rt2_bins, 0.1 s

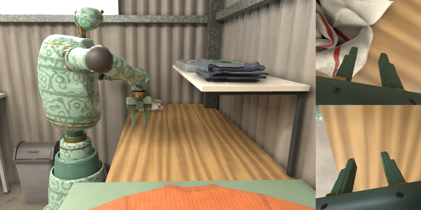R 342 -309 891, 1 0 -100, 100 -1 1, 43. L 449 376 838, 30 5 -95, 7 -100 -3, 37. Base. Camera 225 -1365 1229, 18 96 -23, 98 -19 0

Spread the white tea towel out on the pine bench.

0 128 128 128 128 128 128 155 127 130 121 129 132 124 162 128 128 128
